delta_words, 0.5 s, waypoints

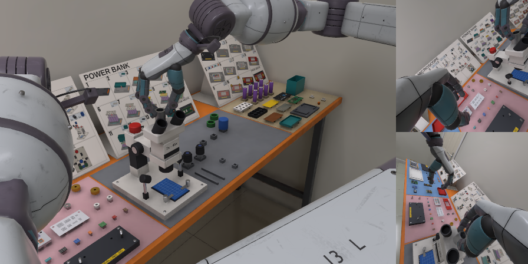R -99 347 777, -6 100 3, -100 -6 -4, 16, tips 18 40 152, 31 77 154, 5 75 154. L -297 384 566, 0 100 0, 49 0 -87, 42, tips 21 -27 153, 30 -89 155, 6 -89 154. Base. Camera 608, -1 47 88, 100 2 0

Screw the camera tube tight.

R right 0 cw 3 close 15t511523493i499486495m501492497 L right 0 open 1t500500500 B500500500
